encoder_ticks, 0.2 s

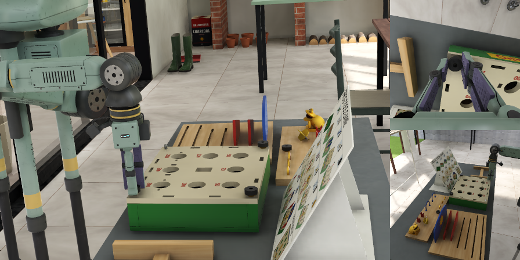R joints 115 110 -82 107 -69 92 164, 471 -393 107, 0 0 -100, -18 98 0, 25. Torso joints 563. Base. Camera 876 -1640 611, -20 94 -29, 98 18 -7
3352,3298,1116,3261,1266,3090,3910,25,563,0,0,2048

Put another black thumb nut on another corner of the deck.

3352,3297,1114,3263,1265,3088,3910,35,563,0,0,2048
